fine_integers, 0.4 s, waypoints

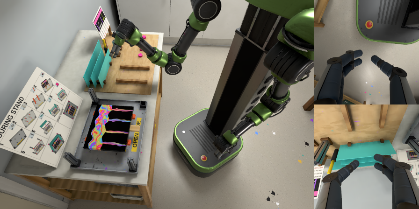R 469 -508 984, 44 -25 -86, 56 82 5, 34, tips 0 -26 145, 12 25 147, -12 25 146. L 147 223 532, 5 0 -100, -100 0 -5, 20, tips 0 19 145, 12 -18 146, -12 -18 146. Base. Camera 708 424 1748, -28 -50 -82, -86 52 -2
46875,-50768,98417,7916,25003,-1433,3427,0,-2618,14520,1152,2513,14672,-1151,2524,14639,14689,22335,53152,-21991,21986,-501,1977,0,1911,14533,1151,-1776,14646,-1152,-1776,14646,0,0,0

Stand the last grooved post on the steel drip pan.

46861,-50963,98331,7915,25002,-1426,3452,0,-2616,14486,1151,2524,14666,-1152,2496,14630,14695,22254,53190,-21975,21975,-479,1985,0,1958,14613,1152,-1763,14696,-1152,-1763,14696,-4348,-10159,-20
